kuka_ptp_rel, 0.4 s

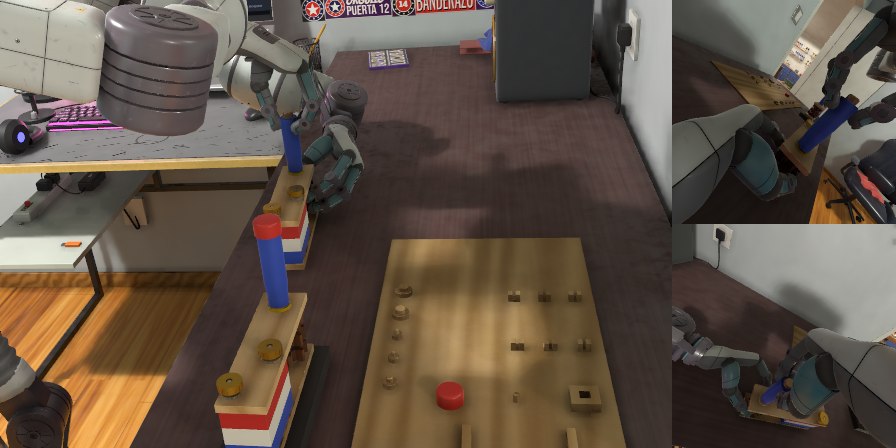R joints 82 7 -91 104 37 -106 111, 571 193 181, -1 1 -100, 94 -34 -1, 17, tips 19 39 153, 35 75 154, 9 78 154. L joints 54 45 -67 65 142 -75 -34, 580 199 44, -70 -61 -38, -66 75 1, 38, tips 21 -29 153, 30 -85 154, 6 -89 156. Torso joints 549. Base. Camera 666 -1069 634, -2 89 -46, 100 -2 -10

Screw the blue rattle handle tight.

R: PTP_REL {A1 4.34, A2 -3.13, A3 -3.97, A4 -3.97, A5 9.06, A6 -3.28, A7 15.85}
R: GRIP(0.0)
R: SET_thumb({thumb_x -0.1, thumb_y 0.3, thumb_z 0.4})
R: SET_index({index_x -0.6, index_y 1.4, index_z 1.1})
R: SET_middle({middle_x -0.2, middle_y -2.5, middle_z -0.5})
L: PTP_REL {A1 0.05, A2 0.02, A3 -0.01, A4 0.14, A5 -0.06, A6 0.12, A7 0.11}
L: GRIP(22.6)
